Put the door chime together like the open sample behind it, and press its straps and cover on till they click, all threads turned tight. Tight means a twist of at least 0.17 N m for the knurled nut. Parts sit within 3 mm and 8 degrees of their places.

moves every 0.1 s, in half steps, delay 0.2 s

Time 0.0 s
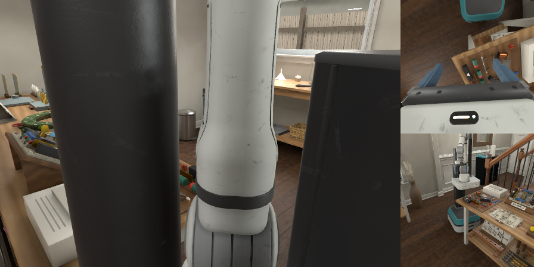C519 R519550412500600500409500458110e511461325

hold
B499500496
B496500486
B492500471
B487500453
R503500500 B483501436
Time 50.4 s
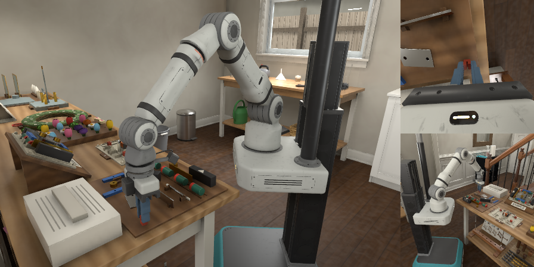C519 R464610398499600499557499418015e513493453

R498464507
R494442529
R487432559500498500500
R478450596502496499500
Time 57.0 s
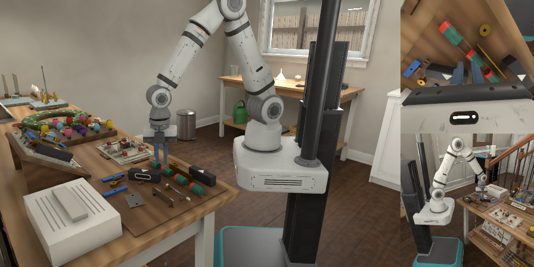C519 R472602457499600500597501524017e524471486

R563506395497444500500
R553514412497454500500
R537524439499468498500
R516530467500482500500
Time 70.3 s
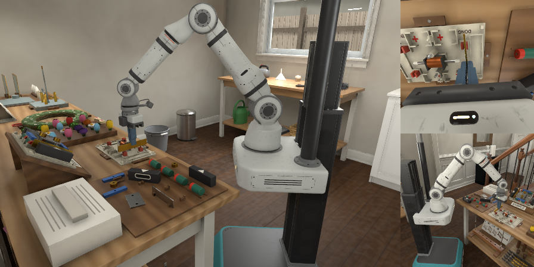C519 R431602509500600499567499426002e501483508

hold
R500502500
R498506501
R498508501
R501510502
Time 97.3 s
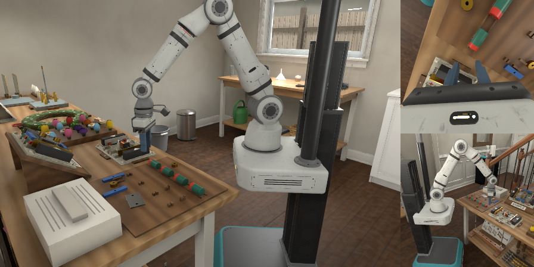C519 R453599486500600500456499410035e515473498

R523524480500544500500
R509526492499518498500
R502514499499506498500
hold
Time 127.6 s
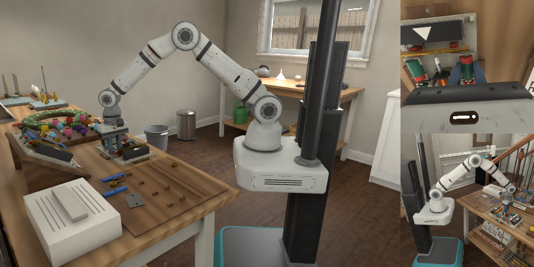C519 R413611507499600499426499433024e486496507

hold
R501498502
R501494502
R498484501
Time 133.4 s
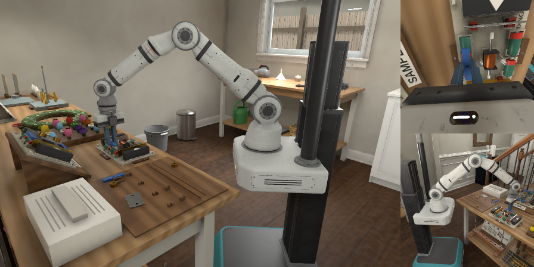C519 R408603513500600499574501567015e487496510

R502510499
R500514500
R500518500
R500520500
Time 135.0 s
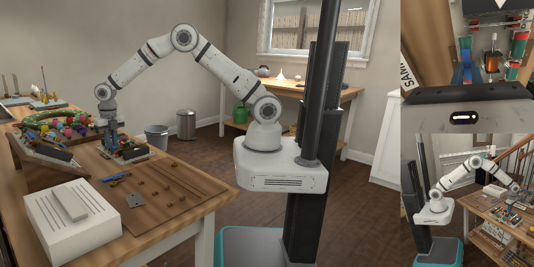C519 R408607513499600499574501567015e486497510

hold
R500496500500500500510
R500496500500500500506
hold
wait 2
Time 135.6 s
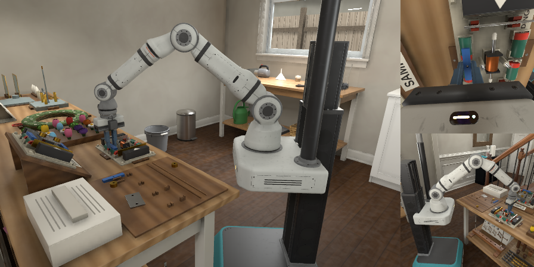C519 R407606513499600499574501567021e486497510

hold
R502490499
R502474499
R503452492
R507436481
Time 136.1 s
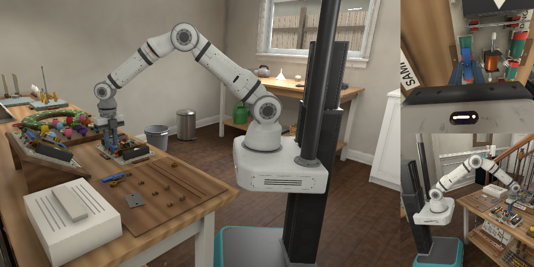C519 R408603513500600499574501567021e487496510

R518440450500500500540
R529464411500502500540
R538488382502502499540
R542498368502502499540
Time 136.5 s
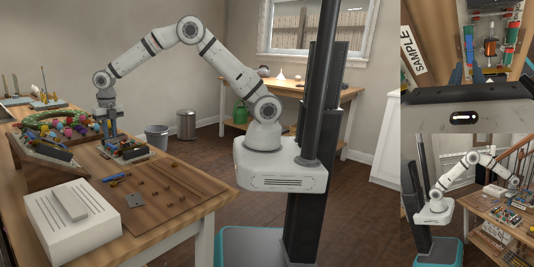C519 R412593499499600499575501567032e492490505

R545498366499502498540
R546498364497502500540
R543506375
R534520396500502500500
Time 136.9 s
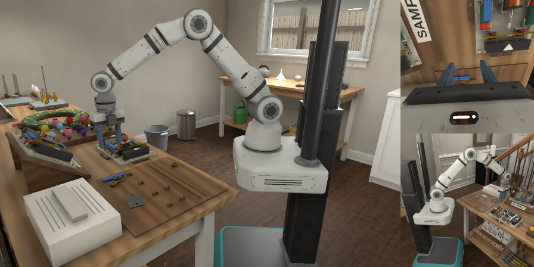C519 R420592475500600499575500566063e498486493

R522538428
R511556464
R505562488
R500554497
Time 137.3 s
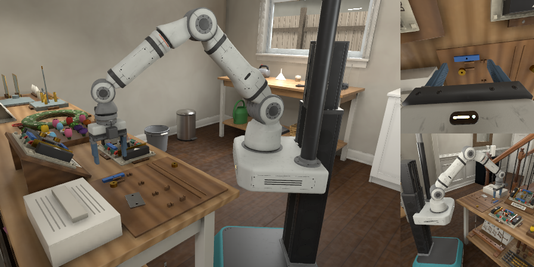C519 R425601459500600500576500565085e497489484

R500534500
R501514502
R500502500
hold
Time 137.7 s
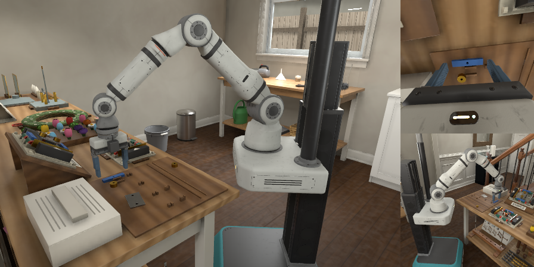C519 R425608459500600500576500565085e494492483

R500500500
R498504501
R498514501
R500524500
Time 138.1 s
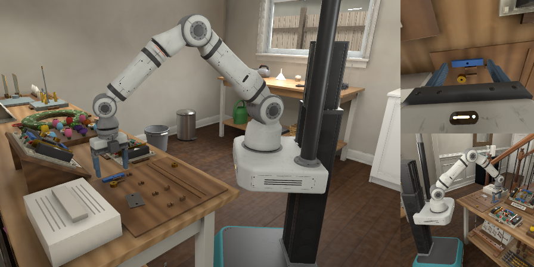C519 R425608459500600500576500565085e494492483

R501526502
R501520502500500500460
R500510500500500500460
R500502500500500500460
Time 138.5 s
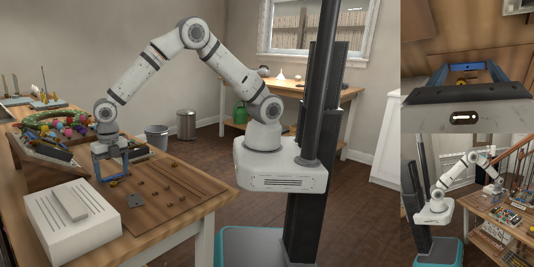C519 R425613459500600500576500565085e492495482

R502500499500500500460
R500500500500500500460
R500500500500500500490
R500492500500500500490
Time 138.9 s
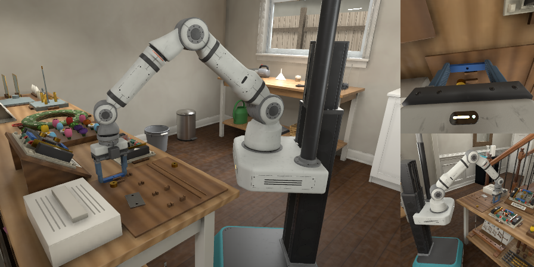C519 R425613459500600500576500565075e492495482

R500478500500500500490
R501452504500504500500
R501426513500508500500
R503420537500522500500
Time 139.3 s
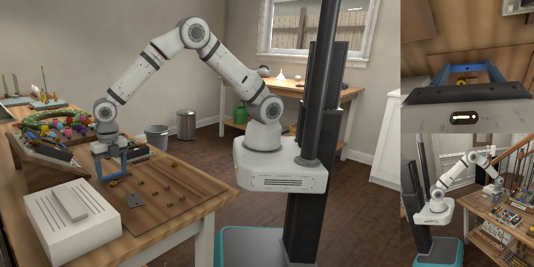C519 R425608459500600500577500564075e494493483

R505438570500540500500
R506464601500558500500
R506484619500570500500
R507496629500578500500
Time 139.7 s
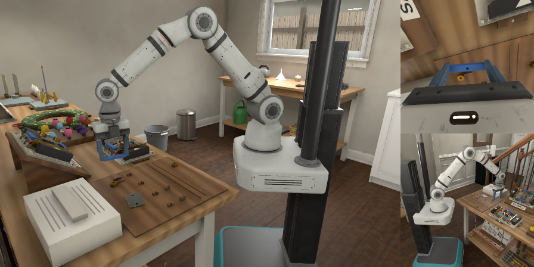C519 R426596472500600499591501542075e500485491

R506500632502580499500
R506502632502578499500
R506500632502578499500
R508500631500578500500
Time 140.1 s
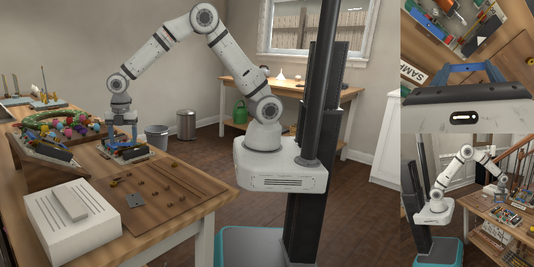C519 R427595502500600499598500480075e502482504

R507500627500576500500
R505508610501566502500
R504522587503550500500
R503532556502532499500
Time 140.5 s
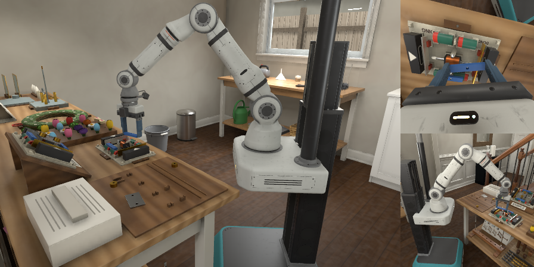C519 R429596525499600499578500438075e502481515

R500536527500516500500
R499528508500506500500
hold
R502502499
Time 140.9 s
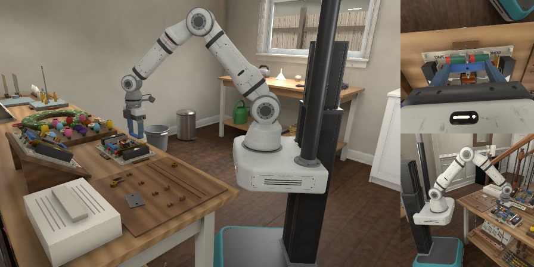C519 R429603532500600499567500426075e499484519

hold
R500500500
R500502500
R500504500
R500506500
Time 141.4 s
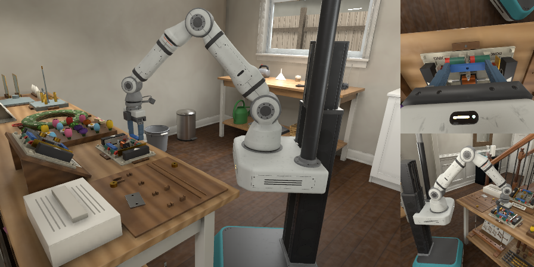C519 R429603532499600499567500426075e499485519

R500508500
R501512502
R501518502
R500520500
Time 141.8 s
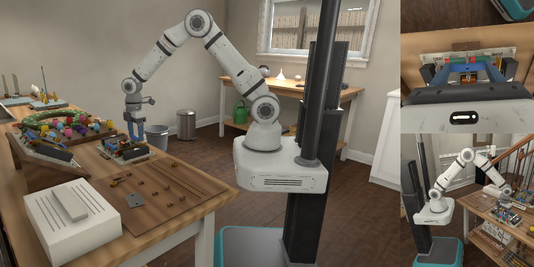C519 R429604532500600499567500426075e498485520

R500520500
R500524500
R500530500
R500534500
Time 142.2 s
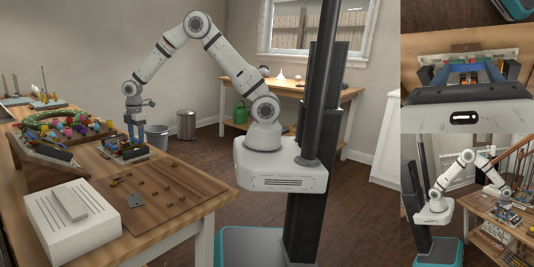C519 R429607532499600499568500426075e497486520

hold
hold
hold
R500520500
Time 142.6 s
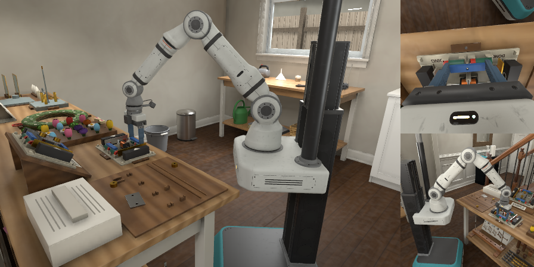C519 R429607532499600499567500426075e497487520

R500512500
R500504500502500499500
R500498500
R500496500
hold
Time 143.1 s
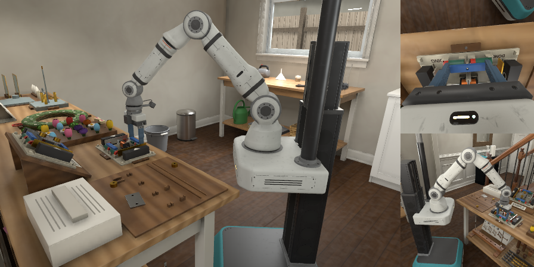C519 R429607532499600499567500426075e497486520

hold
R500496500502500499510
R500496500502500499505
hold
hold
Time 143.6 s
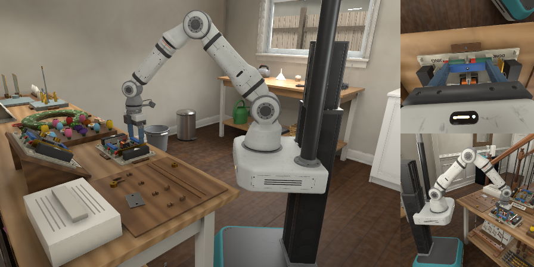C519 R429607532499600500567500426085e497486520

hold
hold
R503492500
R503478500
R504460489500496500500
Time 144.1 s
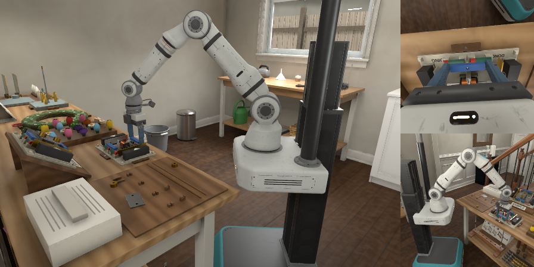C519 R429606532500600500567500426080e498486519

R505450469500490500500
R513458436500478500473
R523476401500466500500
R527492376500456500500
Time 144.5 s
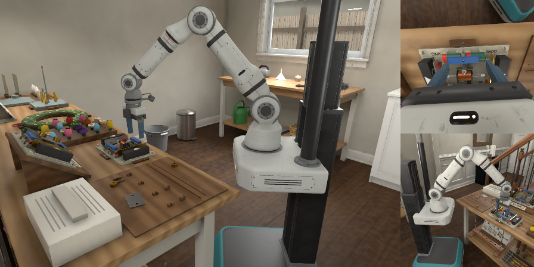C519 R430598526499600500573500432077e503481516

R528500364500452500500
R529500363499452498500
R531500362499452498500
R531500362499452498500
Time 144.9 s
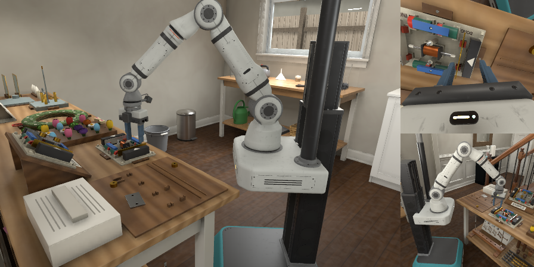C519 R436597499500600500591500459053e507478503

R530500360498452501500
R528500362498452501500
R528500362497452500500
R528500362499452498500
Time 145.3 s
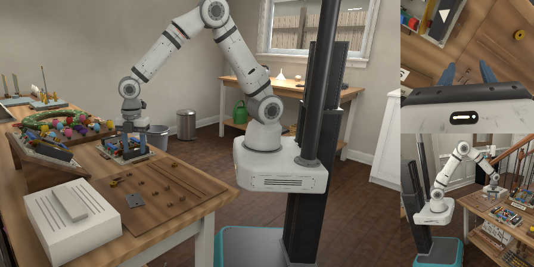C519 R442597470499600500600501493053e510478491

R530500360499452498500
R529504366498454501500
R526512374498456501500
R521524397497464500500
